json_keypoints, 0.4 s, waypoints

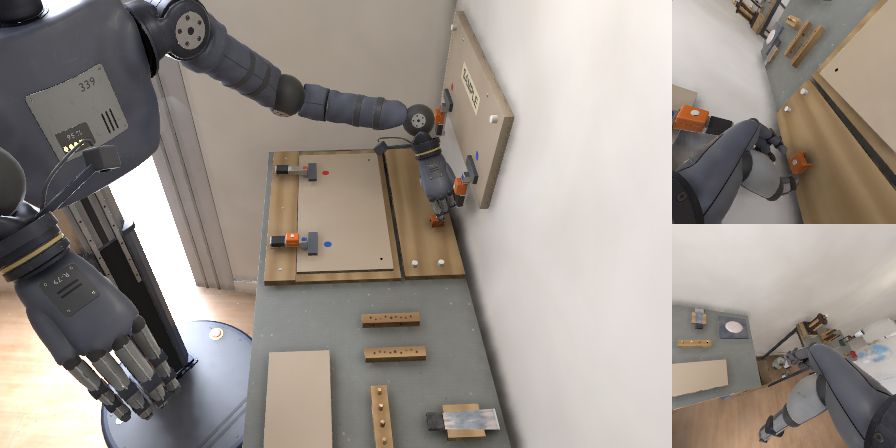R 504 -192 1301, 0 0 -100, 100 0 0, 96, tips 15 -12 123, 21 106 124, 4 106 125, -13 107 122, -28 104 102. L 477 560 920, 19 21 -96, -74 68 0, 21, tips 15 -22 124, 15 -71 125, 6 -44 74, -10 -40 66, -21 -39 59. Base. Camera 847 -263 1783, -44 53 -72, 77 63 -1
{"right": {"points": [504.3, -192.2, 1421.5, 446.2, -192.2, 1301.5, 562.2, -192.3, 1301.5], "thumb": [14.9, -12.0, 123.1], "index": [21.1, 105.6, 124.2], "middle": [3.9, 106.3, 125.3], "ring": [-12.5, 106.7, 121.6], "little": [-28.2, 104.3, 102.2]}, "left": {"points": [454.1, 534.7, 1035.1, 462.4, 574.0, 920.2, 492.4, 546.5, 920.2], "thumb": [15.0, -21.9, 124.5], "index": [15.1, -71.5, 125.2], "middle": [6.2, -43.6, 73.9], "ring": [-9.7, -40.2, 65.6], "little": [-21.1, -38.9, 59.4]}, "base": [0.0, 0.0, 0.000]}

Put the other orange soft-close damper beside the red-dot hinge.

{"right": {"points": [504.1, -192.3, 1421.5, 446.1, -192.2, 1301.6, 562.1, -192.4, 1301.5]}, "left": {"points": [454.1, 533.3, 1011.8, 463.1, 572.6, 896.9, 492.6, 544.7, 896.9], "thumb": [15.0, -21.4, 124.1], "index": [15.0, -70.2, 125.1], "middle": [6.1, -43.7, 74.2], "ring": [-9.7, -40.3, 65.0], "little": [-20.9, -38.8, 59.4]}, "base": [-0.1, 0.0, 0.000]}
